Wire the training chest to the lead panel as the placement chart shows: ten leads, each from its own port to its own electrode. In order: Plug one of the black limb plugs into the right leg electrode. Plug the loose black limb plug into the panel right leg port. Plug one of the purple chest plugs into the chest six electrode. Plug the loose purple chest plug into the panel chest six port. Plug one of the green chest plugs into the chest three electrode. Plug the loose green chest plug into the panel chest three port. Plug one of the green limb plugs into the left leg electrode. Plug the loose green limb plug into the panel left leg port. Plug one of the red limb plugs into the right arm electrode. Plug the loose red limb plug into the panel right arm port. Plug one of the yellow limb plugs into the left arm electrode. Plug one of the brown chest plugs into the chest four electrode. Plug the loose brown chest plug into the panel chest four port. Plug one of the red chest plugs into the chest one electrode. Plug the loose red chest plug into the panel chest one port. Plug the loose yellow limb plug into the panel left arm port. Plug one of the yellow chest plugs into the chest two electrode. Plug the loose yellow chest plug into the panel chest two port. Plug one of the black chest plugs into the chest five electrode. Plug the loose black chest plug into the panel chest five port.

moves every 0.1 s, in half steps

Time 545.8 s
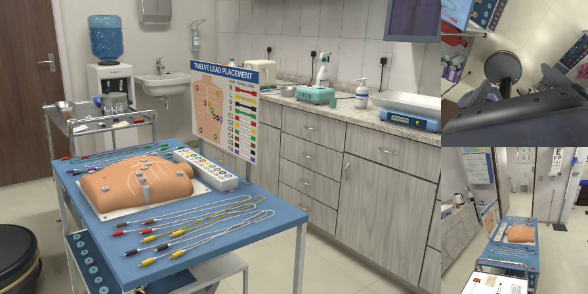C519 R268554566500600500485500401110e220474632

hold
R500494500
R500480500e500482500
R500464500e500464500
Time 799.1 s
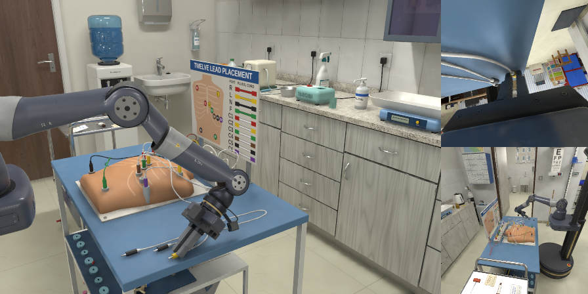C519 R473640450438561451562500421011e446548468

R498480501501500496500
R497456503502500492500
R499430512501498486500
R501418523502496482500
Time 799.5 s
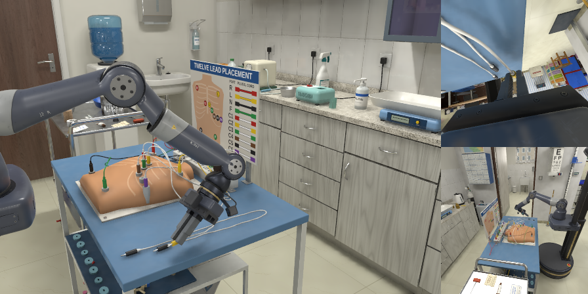C519 R473629452443566451562496422011e445536469

R503410540504494476500
R504410552505492470500
R505416567506488466500
R506424578508488467500
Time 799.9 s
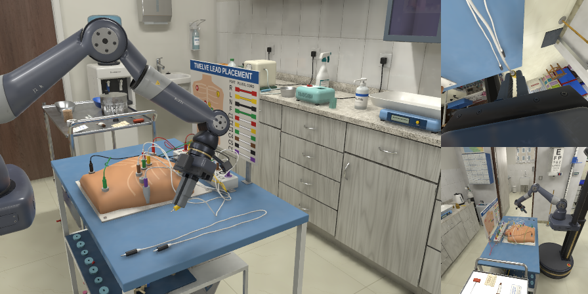C519 R474613462461577450565485426011e435512474

R507434584510488467500
R508444586512488466500
R509450591514488466500
R509456593516488467500
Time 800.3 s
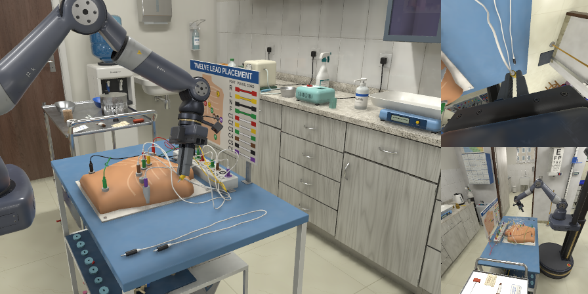C519 R476599484490589456567474431011e422497481

R508462596520488468500
R508468598521490470500
R511472601521490470500
R512476606523492471500
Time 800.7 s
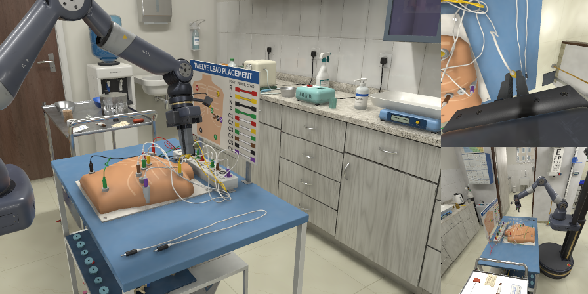C519 R478592506514594470566469431011e412489486

R511480609527492472500
R513486612529492474500
R513492612528494476500
R514498614530496478500
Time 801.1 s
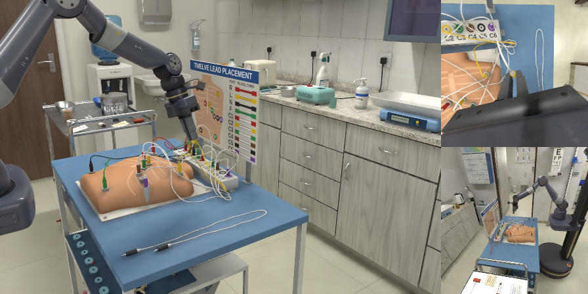C519 R481590528531594489563470429011e406488491

R516504617532496479500
R516512615533496481500
R515520610532496485500
R515530608530496487500
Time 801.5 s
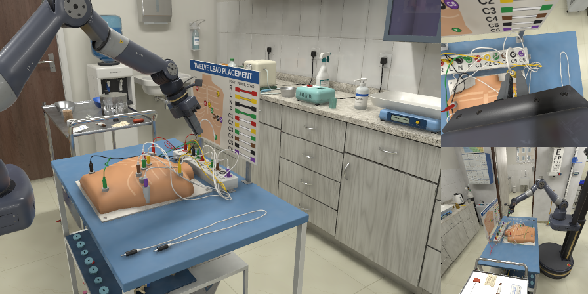C519 R484593556545588514562481424011e407494499

R514542604529498488500
R516554598529500492500
R515568584526500496500
R513580567523502497500
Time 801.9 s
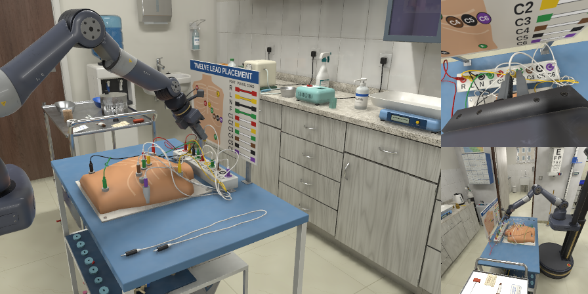C519 R488606577549582531561493421011e410507509

R510582545519502498500
R509574525515502499500
R506558510
R503540503504502501500
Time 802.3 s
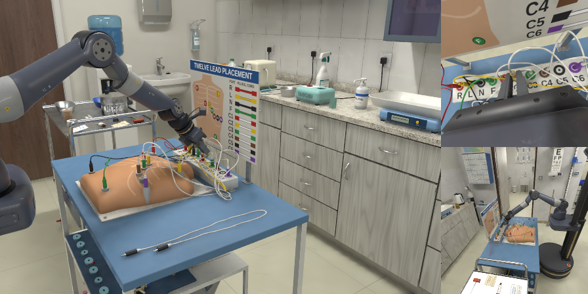C519 R489621583550579537560499420011e415520514

R500518498
hold
hold
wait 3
R501498496
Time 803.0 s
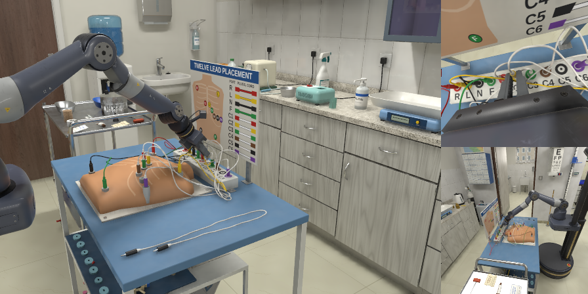C519 R489623583550579537560500420011e415522514

hold
hold
hold
R499482498
R499466498
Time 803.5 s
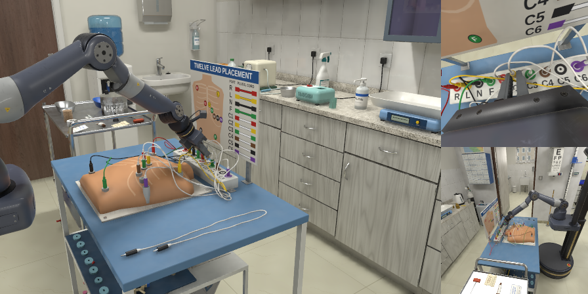C519 R489622583550579537560500420011e415521514

R494458499
R490462498
R480474497
R470496495
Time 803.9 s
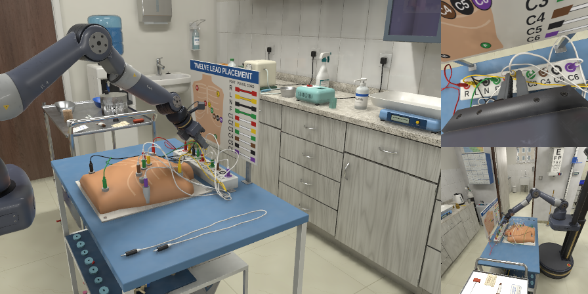C519 R487614583550579537560500420011e413515513

R474516496
R484530496
R494538499
R502534500
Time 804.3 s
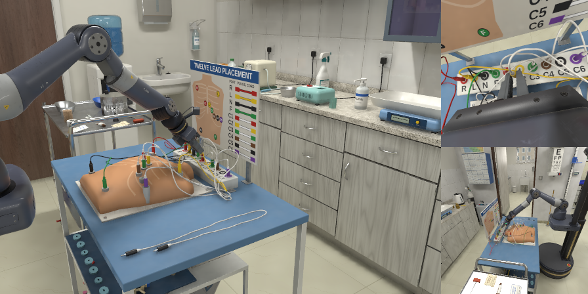C519 R483619582550579537559500420011e412517514

R502520499
hold
hold
hold
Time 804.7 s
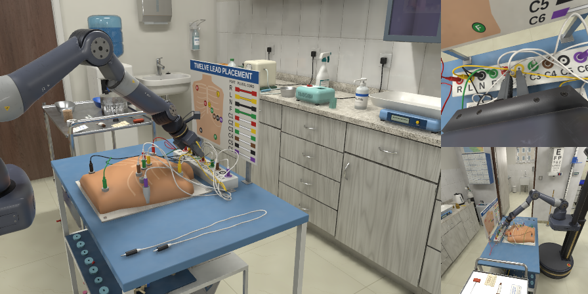C519 R484623582550579537560500420011e413519515

R502506499
R508514500
R513512499
R515504499
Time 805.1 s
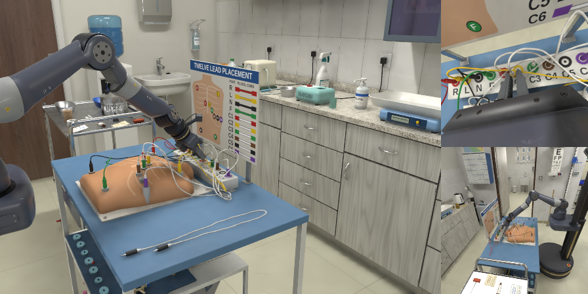C519 R486625583550579537560500420011e414522515

R519498498
R519498498
R513498499
hold
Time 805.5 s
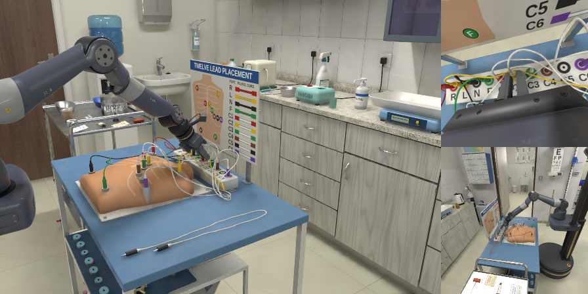C519 R489626583550579537560500420011e416524515

R500502498
R500506498
R502506499
R500508498
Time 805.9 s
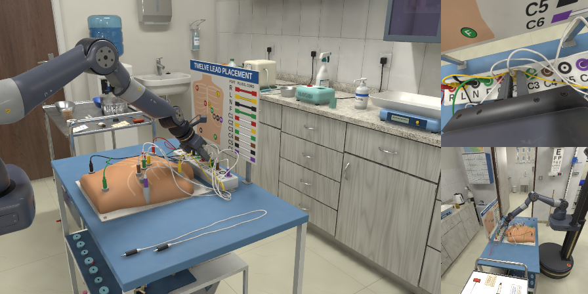C519 R489627583550579537560500420011e416525515

hold
hold
hold
R499520498
R499536496
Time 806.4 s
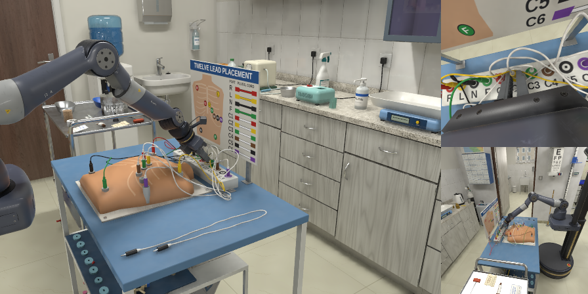C519 R489629583550578537560500420011e416526516

R499534496
R497530495
R497532495
R499530496
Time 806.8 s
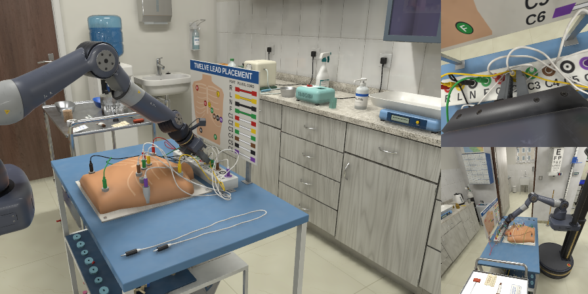C519 R489629583551577538560500420011e416527516

R499514496
R499500496
R499496496
hold
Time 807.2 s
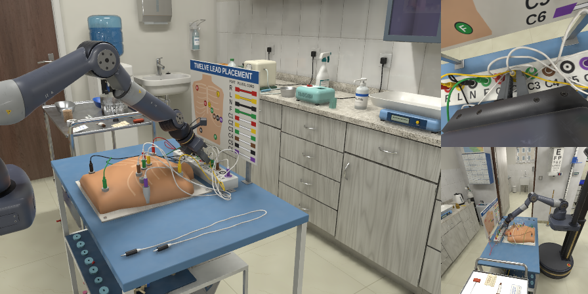C519 R489629583550578537560500420011e416527516

hold
R497496495500500500510
hold
hold
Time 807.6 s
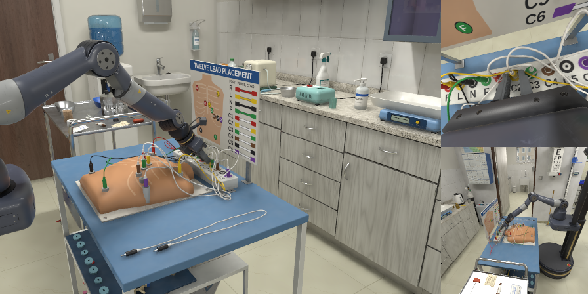C519 R489629583550578537560500420021e416526515

hold
hold
R500498498
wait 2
R497478495498500500500
R492454492496498499500
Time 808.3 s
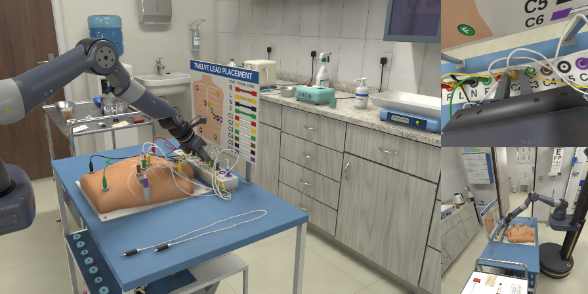C519 R489626583550579536560499420021e416525515

R487430485494498501500
R483418475489498502500
R480408462485498501500
R477408451483498502500
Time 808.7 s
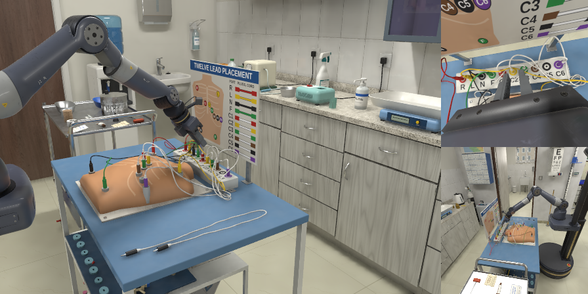C519 R485608576549582530561493421021e411510511

R474412436483498504500
R470424425480498506500
R469434413478500507500
R468444402477502511500
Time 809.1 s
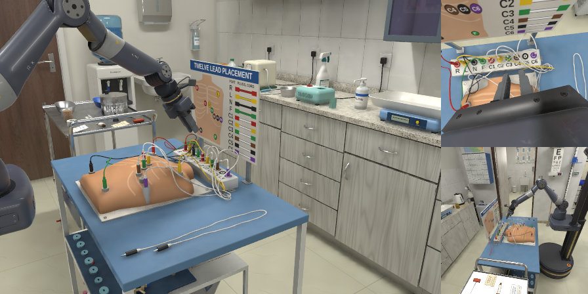C519 R479592560545588518563484424021e404493501

R469460396476504513500
R469472390474504514500
R467484387473504518500
R468494383473504520500
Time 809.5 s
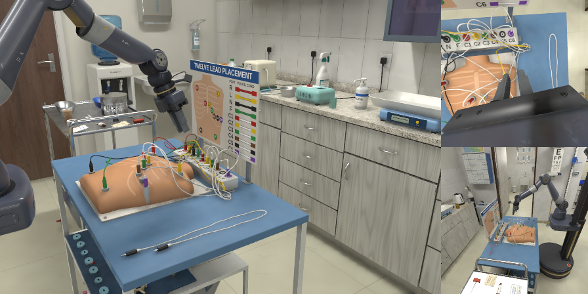C519 R473587539536593502563478425021e400484491

R470504384474506523500
R470512384474508525500
R471520386473508528500
R472526393475508529500
